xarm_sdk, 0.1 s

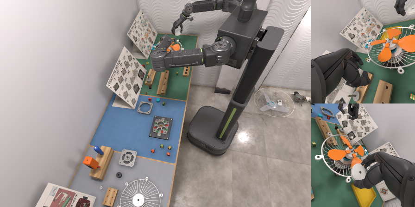R 573 -216 240, 1 0 -100, 62 79 1, 45, tips 14 11 104, 20 69 105, 5 68 105, -8 36 47, -18 35 43. L 543 58 235, -3 -14 -99, -97 25 0, 12, tips 14 -22 90, 15 -56 92, 5 -37 62, -8 -34 55, -18 -34 49. Base. Camera -112 943 1127, 39 -42 -82, -81 -57 -9
right.set_servo_cartesian([573.0, -215.7, 239.7, 179.6, 0.3, 141.7])
right.set_gripper_position(475)
right.move_thumb(13.6, 10.6, 104.4)
right.move_index(19.8, 68.5, 105.3)
right.move_middle(5.3, 67.9, 105.1)
right.move_ring(-8.1, 35.8, 46.8)
right.move_little(-18.2, 34.8, 43.0)
left.set_servo_cartesian([543.0, 58.1, 234.9, -179.8, -8.1, -104.4])
left.set_gripper_position(123)
left.move_thumb(14.1, -22.1, 90.3)
left.move_index(14.6, -56.0, 91.6)
left.move_middle(5.5, -36.7, 61.9)
left.move_ring(-8.5, -33.7, 55.4)
left.move_little(-18.4, -33.7, 49.1)
base.move(0.0, 0.0, 0.0)

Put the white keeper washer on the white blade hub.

right.set_servo_cartesian([579.0, -174.7, 239.5, 179.7, 0.2, 153.7])
right.set_gripper_position(319)
right.move_thumb(14.4, 26.7, 102.3)
right.move_index(19.1, 61.7, 104.7)
right.move_middle(5.3, 59.7, 103.6)
right.move_ring(-8.2, 35.5, 47.0)
right.move_little(-18.0, 34.8, 43.0)
left.set_servo_cartesian([543.1, 58.3, 234.9, -179.8, -8.1, -104.4])
left.set_gripper_position(120)
left.move_thumb(14.0, -22.2, 90.3)
left.move_index(14.8, -56.2, 91.4)
left.move_middle(5.5, -36.8, 62.0)
left.move_ring(-8.5, -33.8, 55.6)
left.move_little(-18.1, -33.9, 48.6)
base.move(-0.1, 0.1, 0.0)
